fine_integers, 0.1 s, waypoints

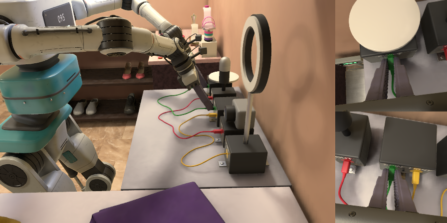R 611 72 51, 50 1 -87, 3 -100 1, 12. L 604 286 51, 50 2 -87, 4 -100 0, 12. Base. Camera 527 -859 529, -7 88 -47, 100 5 -5
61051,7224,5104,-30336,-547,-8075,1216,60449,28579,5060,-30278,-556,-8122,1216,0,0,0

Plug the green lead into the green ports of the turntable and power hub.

62975,7263,5371,-30070,-503,-8695,0,62366,28765,5333,-30096,-539,-8678,0,8,4,-4
